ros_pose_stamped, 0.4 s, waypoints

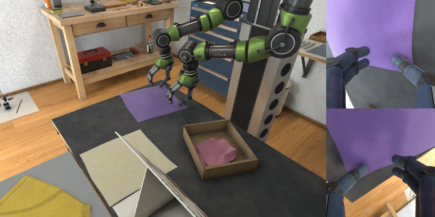R 307 -281 30, 41 -6 -91, 90 -16 41, 41, tips 0 -31 146, 12 27 147, -12 26 147. L 313 -87 30, 47 -12 -87, -84 23 -49, 37, tips 0 28 145, 12 -26 147, -12 -26 147. Base. Camera 826 645 617, -42 -70 -58, -86 51 1
right_pose: {position: {x: 0.3071, y: -0.2811, z: 0.0296}, orientation: {x: 0.747, y: 0.630, z: 0.140, w: 0.159}}
right_gripper: {position: 0.0406}
right_thumb: {thumb_x: 0.0000, thumb_y: -0.0311, thumb_z: 0.1457}
right_index: {index_x: 0.0115, index_y: 0.0267, index_z: 0.1468}
right_middle: {middle_x: -0.0115, middle_y: 0.0264, middle_z: 0.1471}
left_pose: {position: {x: 0.3132, y: -0.0865, z: 0.0296}, orientation: {x: -0.588, y: 0.769, z: -0.196, w: 0.157}}
left_gripper: {position: 0.0367}
left_thumb: {thumb_x: 0.0000, thumb_y: 0.0276, thumb_z: 0.1455}
left_index: {index_x: 0.0115, index_y: -0.0261, index_z: 0.1466}
left_middle: {middle_x: -0.0115, middle_y: -0.0262, middle_z: 0.1470}
base: {forward: 0.0000, left: 0.0000, turn_left: 0.000}

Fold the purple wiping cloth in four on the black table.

right_pose: {position: {x: 0.3107, y: -0.2829, z: 0.0372}, orientation: {x: 0.741, y: 0.646, z: 0.124, w: 0.136}}
right_gripper: {position: 0.0279}
right_thumb: {thumb_x: 0.0000, thumb_y: -0.0251, thumb_z: 0.1457}
right_index: {index_x: 0.0115, index_y: 0.0238, index_z: 0.1466}
right_middle: {middle_x: -0.0115, middle_y: 0.0245, middle_z: 0.1470}
left_pose: {position: {x: 0.3186, y: -0.0858, z: 0.0372}, orientation: {x: -0.609, y: 0.764, z: -0.163, w: 0.136}}
left_gripper: {position: 0.0312}
left_thumb: {thumb_x: 0.0000, thumb_y: 0.0259, thumb_z: 0.1456}
left_index: {index_x: 0.0115, index_y: -0.0246, index_z: 0.1466}
left_middle: {middle_x: -0.0115, middle_y: -0.0239, middle_z: 0.1470}
base: {forward: 0.0000, left: -0.0001, turn_left: 0.000}
